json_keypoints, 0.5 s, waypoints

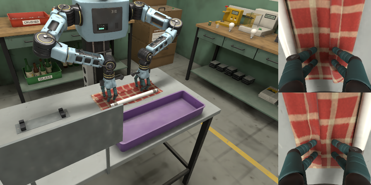R 375 -125 16, -3 0 -100, 100 0 -3, 36, tips 19 -27 131, 19 25 131, -19 26 131, -19 -27 132. L 371 105 16, -4 -1 -100, -100 0 4, 36, tips 19 26 131, 19 -26 131, -19 -26 131, -19 26 131. Base. Camera 1205 -506 673, -67 48 -56, 54 84 6
{"right": {"points": [379.1, -125.3, 135.9, 347.2, -125.6, 17.0, 402.7, -125.4, 15.1], "thumb": [18.5, -26.9, 131.1], "index": [18.6, 24.9, 130.9], "middle": [-18.6, 25.7, 131.1], "ring": [-18.6, -26.9, 131.6]}, "left": {"points": [375.6, 105.2, 136.0, 343.0, 104.5, 17.2, 399.3, 104.6, 15.0], "thumb": [19.0, 26.1, 131.0], "index": [18.6, -26.5, 130.9], "middle": [-18.6, -26.4, 130.9], "ring": [-18.6, 26.1, 131.1]}, "base": [0.0, 0.0, 0.000]}

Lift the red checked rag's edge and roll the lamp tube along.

{"right": {"points": [371.3, -125.2, 132.1, 330.2, -125.4, 13.3, 404.7, -125.0, 11.0], "thumb": [18.5, -36.0, 131.0], "index": [18.6, 36.0, 130.5], "middle": [-18.6, 35.8, 130.6], "ring": [-18.6, -36.2, 130.8]}, "left": {"points": [368.5, 105.4, 133.2, 326.0, 104.9, 14.8, 401.9, 105.0, 11.9], "thumb": [18.0, 35.8, 131.0], "index": [18.6, -36.9, 130.8], "middle": [-18.6, -38.1, 130.5], "ring": [-18.6, 37.0, 131.0]}}
